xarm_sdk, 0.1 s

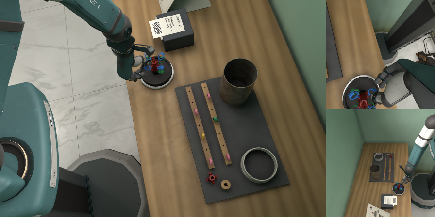R 389 295 107, 50 30 -81, -69 -42 -59, 19, tips 15 30 124, 24 64 125, 6 64 125. Base. Camera 418 -187 945, 1 36 -93, 97 -22 -8
arm.set_servo_cartesian([389.4, 295.4, 106.8, -144.1, -0.3, -59.1])
arm.set_gripper_position(169)
arm.move_thumb(15.2, 29.6, 124.3)
arm.move_index(23.6, 63.6, 125.2)
arm.move_middle(6.4, 63.8, 125.2)
base.move(0.0, 0.0, 0.0)

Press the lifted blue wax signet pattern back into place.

arm.set_servo_cartesian([389.0, 295.0, 106.8, -144.0, -0.3, -59.1])
arm.move_thumb(15.0, 30.2, 124.5)
arm.move_index(23.8, 63.3, 125.2)
arm.move_middle(6.4, 63.3, 125.6)
base.move(-0.1, 0.0, 0.0)
